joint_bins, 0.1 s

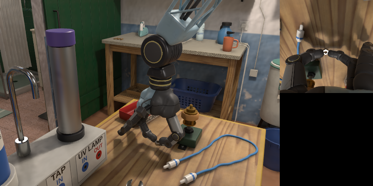R joints 5 43 20 106 -24 35 0, 699 110 22, 0 0 -100, 88 48 0, 10, tips 0 -19 158, 30 116 164, 0 14 160, -30 116 164. Torso joints 534. Camera 165 416 429, 84 -39 -38, -41 -91 2

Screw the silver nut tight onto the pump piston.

134 124 135 127 128 135 114 0 128 129 127 128 126 129 128 127 128 128 127 128 128
